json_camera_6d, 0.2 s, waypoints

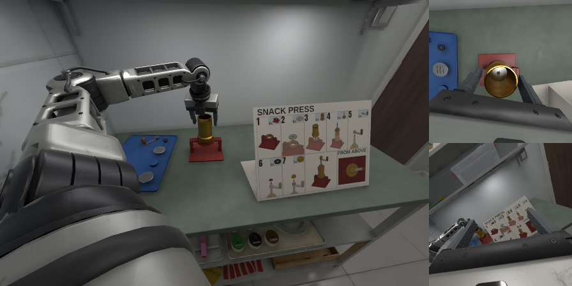R 361 -20 52, 5 -53 85, 95 29 12, 110. L -38 -87 620, 6 58 81, 98 10 -14, 76. Base. Head 50 36. Camera 1232, 0 -81 -59
{"right": {"position": [0.361, -0.020, 0.052], "rotation": [0.309, -0.799, -0.516, 0.950, 0.288, 0.123], "gripper": 0.110}, "left": {"position": [-0.038, -0.087, 0.620], "rotation": [0.163, -0.806, 0.569, 0.985, 0.098, -0.144], "gripper": 0.076}, "base": [0.000, 0.000, 0.000], "head": [0.871, 0.627]}

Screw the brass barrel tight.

{"right": {"position": [0.361, -0.020, 0.052], "rotation": [0.309, -0.799, -0.516, 0.950, 0.288, 0.123], "gripper": 0.110}, "left": {"position": [-0.038, -0.086, 0.621], "rotation": [0.042, -0.762, 0.647, 0.998, 0.004, -0.060], "gripper": 0.076}, "base": [0.000, 0.000, 0.000], "head": [0.868, 0.627]}
